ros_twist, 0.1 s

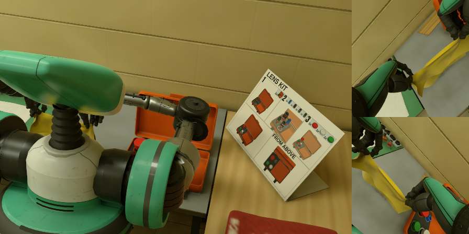R 404 123 178, -4 -1 -100, 98 20 -4, 0, tips 16 40 125, 22 51 126, 4 46 125, -12 47 122, -27 49 110. L 405 315 176, -4 0 -100, -97 22 4, 0, tips 18 -60 117, 22 -71 125, 5 -37 120, -12 -54 121, -28 -56 109. Base. Camera -478 -336 950, 78 14 -60, 21 -98 5

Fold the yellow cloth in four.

right_twist: {linear: {x: 0.051, y: -0.003, z: -0.052}, angular: {x: 0.00, y: 0.00, z: 0.00}}
right_gripper: {position: 0.000}
right_thumb: {thumb_x: 0.000, thumb_y: 0.000, thumb_z: 0.000}
right_index: {index_x: 0.000, index_y: 0.000, index_z: 0.000}
right_middle: {middle_x: 0.000, middle_y: 0.000, middle_z: 0.000}
right_ring: {ring_x: 0.000, ring_y: 0.000, ring_z: 0.000}
right_little: {little_x: 0.000, little_y: 0.000, little_z: 0.000}
left_twist: {linear: {x: 0.051, y: -0.001, z: -0.052}, angular: {x: 0.00, y: 0.00, z: 0.00}}
left_gripper: {position: 0.000}
left_thumb: {thumb_x: 0.000, thumb_y: 0.000, thumb_z: 0.000}
left_index: {index_x: 0.000, index_y: 0.000, index_z: 0.000}
left_middle: {middle_x: 0.000, middle_y: 0.000, middle_z: 0.000}
left_ring: {ring_x: 0.000, ring_y: 0.000, ring_z: 0.000}
left_little: {little_x: 0.000, little_y: 0.000, little_z: 0.000}
cmd_vel: {linear: {x: 0.000, y: 0.000}, angular: {z: 0.00}}
